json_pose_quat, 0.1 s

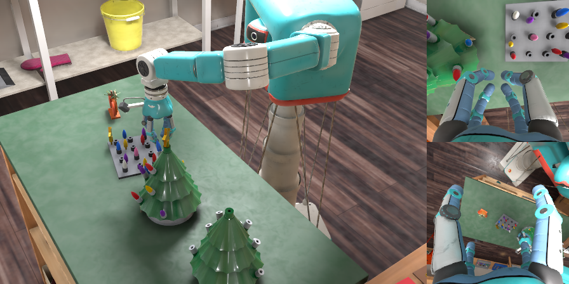R 340 -120 489, 0 0 -100, 1 100 0, 126, tips 0 -73 123, 72 0 123, 0 72 123, -72 0 123. L 467 278 132, 0 9 -100, 79 -61 -6, 19, tips 0 16 123, 16 0 123, 0 -16 123, -16 0 123. Base. Camera 534 1375 970, -15 -77 -62, -98 18 1
{"right": {"position": [0.340, -0.120, 0.489], "rotation": [0.000, -0.005, -1.000, 0.000], "gripper": 0.126, "thumb": [0.000, -0.073, 0.123], "index": [0.072, 0.000, 0.123], "middle": [0.000, 0.072, 0.123], "ring": [-0.072, 0.000, 0.123]}, "left": {"position": [0.467, 0.278, 0.132], "rotation": [0.041, -0.898, -0.438, -0.022], "gripper": 0.019, "thumb": [0.000, 0.016, 0.123], "index": [0.016, 0.000, 0.123], "middle": [0.000, -0.016, 0.123], "ring": [-0.016, 0.000, 0.123]}, "base": [0.000, 0.000, 0.000]}

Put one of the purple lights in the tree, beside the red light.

{"right": {"rotation": [0.001, -0.005, -1.000, -0.001]}, "left": {"position": [0.514, 0.254, 0.114], "rotation": [0.020, -0.897, -0.442, -0.011], "middle": [0.000, -0.017, 0.123]}}
